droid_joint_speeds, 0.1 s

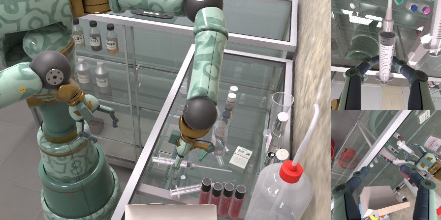R joints 85 25 -82 117 76 -75 1, 339 57 152, 17 38 -91, -5 93 38, 40, tips 0 -28 97, 0 24 97. L joints 100 46 -127 88 116 -60 172, 394 195 27, -17 -22 -96, 79 -61 0, 10, tips 0 11 96, 0 -11 96. Torso joints 492. Camera 805 -50 643, -64 34 -68, 47 88 0

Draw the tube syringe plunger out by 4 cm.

[-0.41, 0.21, -0.02, 0.26, -0.71, 0.60, 0.09, 0.72, 0.000, 0.057, -0.025, 0.000, -0.138, -0.060, 0.08, 0.09, 0.16, 0.07, 0.27, -0.24, -0.07, 1.00, 0.000, 0.000, 0.000, 0.000, 0.000, 0.000, 0.000]
